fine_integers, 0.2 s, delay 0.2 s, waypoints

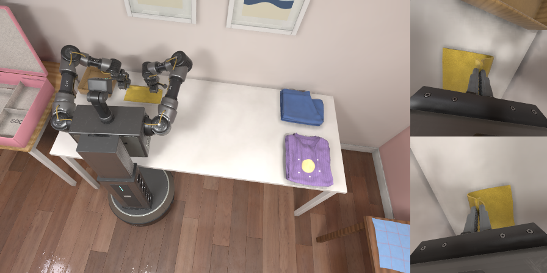R 520 -158 878, 31 -3 -95, -95 9 -31, 6. L 539 53 878, 31 -3 -95, 95 -8 31, 4. Base. Camera -659 -468 2344, 48 -2 -88, 2 -100 4
51983,-15778,87764,-19573,21492,-3455,629,53894,5261,87765,21321,19480,3055,389,0,0,0

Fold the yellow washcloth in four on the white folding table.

48893,-15501,84287,-19527,21442,-3541,690,50761,5546,84195,21157,19335,3334,0,2,0,5
